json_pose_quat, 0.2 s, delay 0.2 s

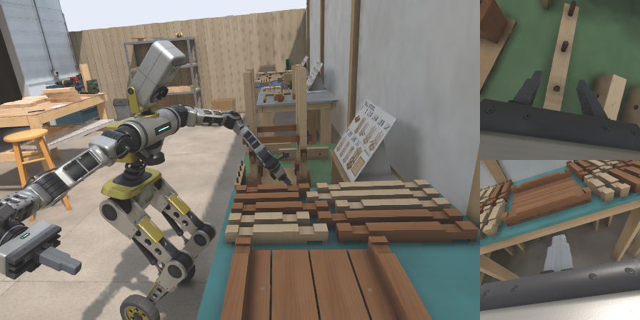R 386 -740 482, 92 12 -37, 13 -99 2, 0. L 556 373 159, 52 25 -82, 43 -90 0, 59. Base. Camera 888 -1077 855, -36 87 -35, 93 35 -8
{"right": {"position": [0.386, -0.740, 0.482], "rotation": [0.030, -0.826, -0.058, -0.560], "gripper": 0.000}, "left": {"position": [0.556, 0.373, 0.159], "rotation": [0.069, -0.930, -0.212, -0.294], "gripper": 0.059}, "base": [0.000, 0.000, 0.000]}

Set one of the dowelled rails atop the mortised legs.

{"left": {"position": [0.589, 0.389, 0.106]}}
